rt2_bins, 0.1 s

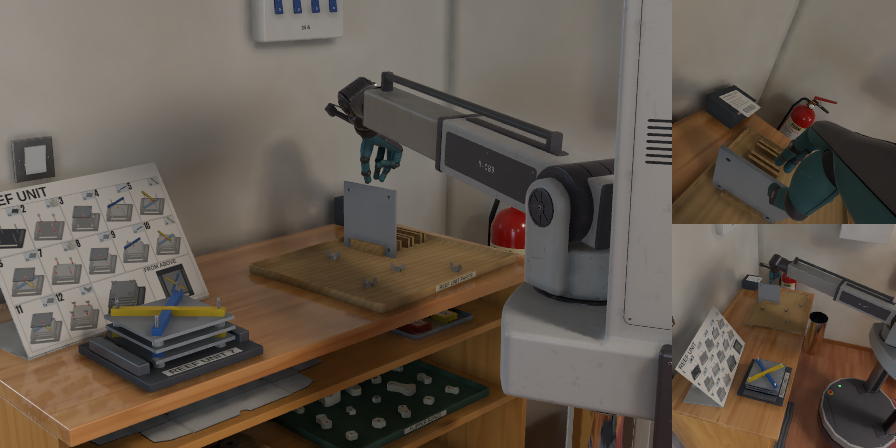R 679 -602 192, 17 -4 -99, -29 -96 -1, 22, tips 15 29 122, 23 66 123, 6 66 123, -9 31 78, -18 32 70. Base. Camera -170 1301 627, 43 -87 -25, -90 -44 -1

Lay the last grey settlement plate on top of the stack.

0 128 128 128 128 128 128 194 128 128 128 128 128 128 128 128 128 128 128 128 128 128 128 128 128 128
